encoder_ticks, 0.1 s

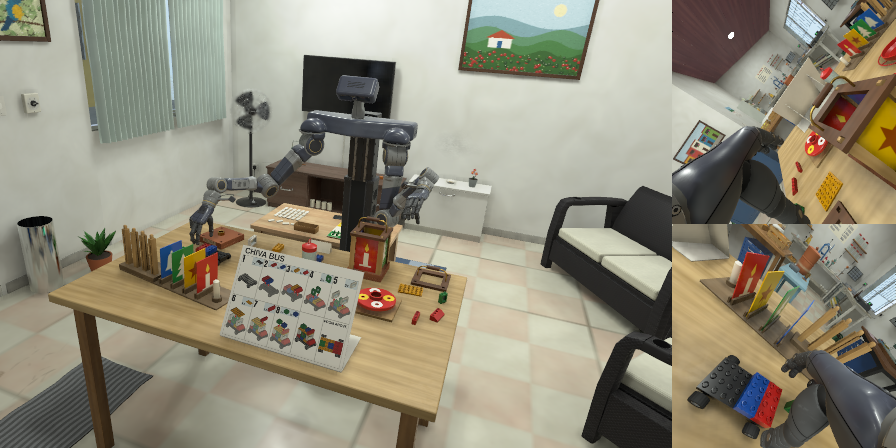R joints 45 50 -32 54 36 -62 -19, 629 -457 93, 2 -1 -100, 100 -4 2, 84, tips 15 -3 124, 24 96 125, 6 96 125, -10 41 66, -22 39 59. L joints 23 9 48 134 56 -105 -58, 344 370 246, 46 15 -87, -87 28 -41, 96, tips 15 12 123, 21 -106 124, 4 -106 125, -13 -107 122, -28 -104 102. Torso joints 600. Base. Camera 2126 675 906, -88 -31 -37, -36 93 6
2562,2621,1685,2660,2457,1345,1827,84,15,-3,124,24,96,125,6,96,125,-10,41,66,-22,39,59,2315,2153,2589,3573,2684,853,1387,96,15,12,123,21,-106,124,4,-106,125,-13,-107,122,-28,-104,102,600,0,0,2048

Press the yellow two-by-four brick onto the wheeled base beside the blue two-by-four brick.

2608,2525,1674,2827,2414,1361,1839,86,15,-4,124,24,97,125,6,97,125,-10,41,66,-22,40,59,2315,2153,2589,3573,2685,852,1387,96,15,12,123,21,-106,124,4,-106,125,-13,-107,122,-28,-104,102,600,0,0,2048
